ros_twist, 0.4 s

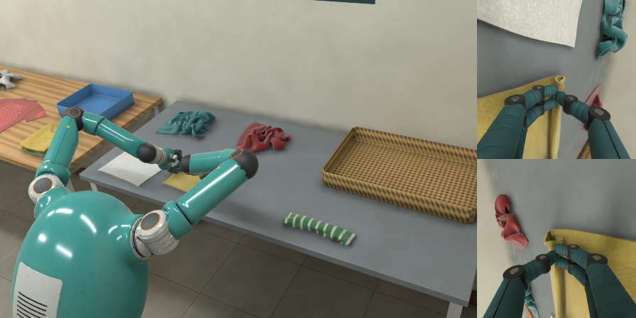R 614 -104 35, 73 0 -68, -68 1 -73, 0, tips 0 -5 143, 12 5 144, -12 6 145. L 616 92 37, 74 -1 -68, 68 0 74, 0, tips 0 6 143, 12 -6 144, -12 -6 144. Base. Camera -638 -1022 1153, 69 45 -56, 49 -87 -10

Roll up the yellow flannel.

right_twist: {linear: {x: -0.008, y: 0.000, z: -0.004}, angular: {x: 0.00, y: 0.00, z: 0.00}}
right_gripper: {position: 0.000}
right_thumb: {thumb_x: 0.000, thumb_y: 0.000, thumb_z: 0.000}
right_index: {index_x: 0.000, index_y: 0.000, index_z: 0.000}
right_middle: {middle_x: 0.000, middle_y: 0.000, middle_z: 0.000}
left_twist: {linear: {x: -0.005, y: 0.000, z: -0.004}, angular: {x: 0.00, y: 0.02, z: 0.00}}
left_gripper: {position: 0.000}
left_thumb: {thumb_x: 0.000, thumb_y: 0.000, thumb_z: 0.000}
left_index: {index_x: 0.000, index_y: 0.000, index_z: 0.000}
left_middle: {middle_x: 0.000, middle_y: 0.000, middle_z: 0.000}
cmd_vel: {linear: {x: 0.000, y: 0.000}, angular: {z: 0.000}}
